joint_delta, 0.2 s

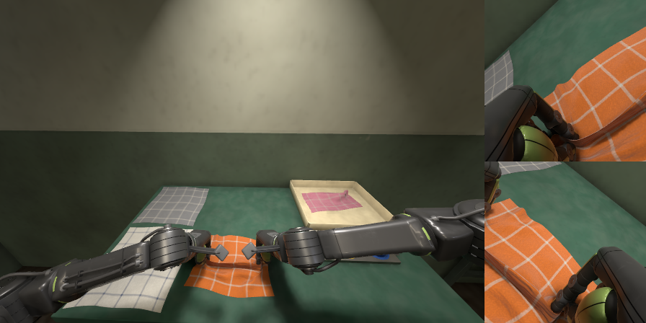R joints 97 36 -108 126 -132 62 -86, 424 -37 827, -3 16 -99, 97 23 1, 0, tips 7 49 118, 21 42 122, 4 62 125, -13 48 122, -28 85 110. L joints 57 46 -65 130 37 -91 68, 427 132 815, 0 -2 -100, -100 8 -1, 3, tips 13 -41 121, 22 -51 126, 4 -66 122, -13 -54 122, -28 -56 109. Torso joints 307. Base. Camera 113 4 1307, 90 3 -44, 4 -100 0

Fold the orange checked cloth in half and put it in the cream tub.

R512501507504516505496500t512521488i497484491m500490496r500499500 L509499508503513490497497t507469483i497524488m500500500r500500500l500500500 B500500500
